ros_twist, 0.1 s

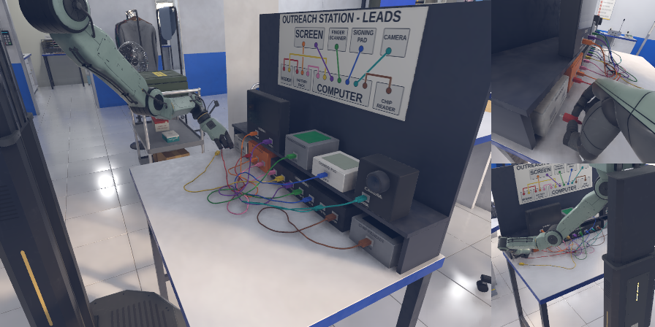R 622 336 32, 44 2 -90, 6 -100 1, 0, tips 24 43 128, 25 70 130, 8 54 75, -14 52 67. Camera 172 -937 566, 35 84 -42, 92 -39 -1

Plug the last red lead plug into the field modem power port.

twist: {linear: {x: 0.033, y: 0.001, z: -0.003}, angular: {x: 0.00, y: 0.00, z: 0.00}}
gripper: {position: 0.000}
thumb: {thumb_x: 0.000, thumb_y: 0.000, thumb_z: 0.000}
index: {index_x: 0.000, index_y: 0.000, index_z: 0.000}
middle: {middle_x: 0.000, middle_y: 0.000, middle_z: 0.000}
ring: {ring_x: 0.000, ring_y: 0.000, ring_z: 0.000}
